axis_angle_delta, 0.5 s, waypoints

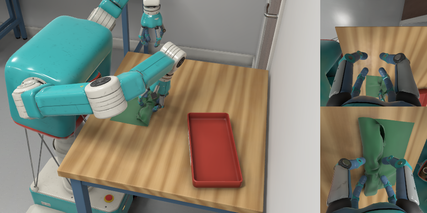R 392 -56 27, -34 -2 -94, -70 67 24, 53, tips 0 -33 123, 33 0 123, 0 33 123, -33 0 123. L 311 211 110, 1 0 -100, 66 75 1, 41, tips 0 27 123, 27 0 123, 0 -27 123, -27 0 123. Camera 730 -1033 856, -23 74 -64, 95 30 1

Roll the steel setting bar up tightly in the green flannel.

right position: 0.0 0.0 -0.4; rotation: -0.21 -0.95 -0.25 0.3; gripper: 2.8; thumb: 0.0 1.2 0.0; index: -1.1 0.0 0.0; middle: 0.0 -1.2 0.0; ring: 1.1 0.0 0.0
left position: 0.0 0.0 0.0; gripper: 4.0; thumb: 0.0 0.0 0.0; index: 0.0 0.0 0.0; middle: 0.0 0.0 0.0; ring: -0.1 0.0 0.0
